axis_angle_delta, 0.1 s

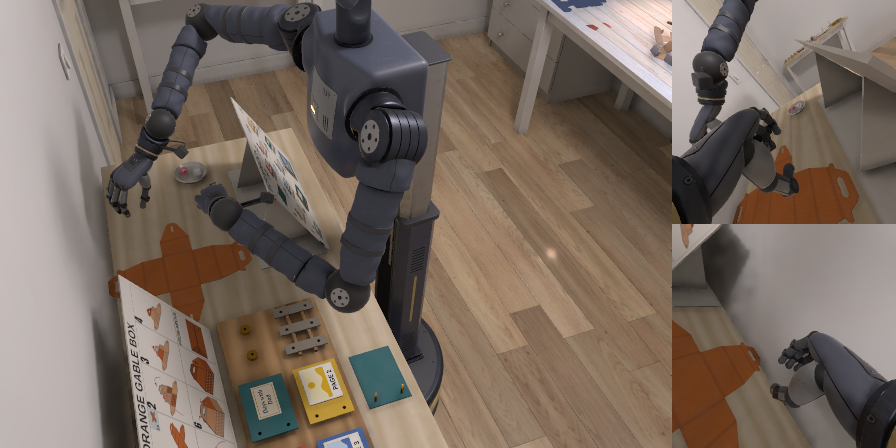R 555 -207 172, 17 8 -98, 88 43 19, 33, tips 15 23 124, 21 71 126, 4 71 125, -12 72 122, -27 74 109. L 358 -108 165, -3 -35 -94, -5 94 -35, 32, tips 15 -14 108, 15 -79 109, 6 -43 74, -10 -40 66, -21 -39 59. Base. Camera 547 1070 1271, -28 -65 -71, -92 40 -1

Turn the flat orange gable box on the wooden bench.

right position: 0.3 0.6 -3.4; rotation: 0.14 -0.98 -0.12 0.2; gripper: 3.3; thumb: 0.0 0.0 0.0; index: 0.0 0.0 0.0; middle: 0.0 0.0 0.0; ring: 0.0 0.1 0.0; little: 0.0 0.0 0.0
left position: -1.5 -1.4 -3.6; rotation: -0.23 -0.19 -0.95 6.8; gripper: 3.2; thumb: 0.0 0.0 0.0; index: 0.0 0.0 0.0; middle: 0.0 0.1 0.0; ring: -0.1 0.0 0.0; little: 0.1 0.0 0.0
base: 0.0 0.0 0.0
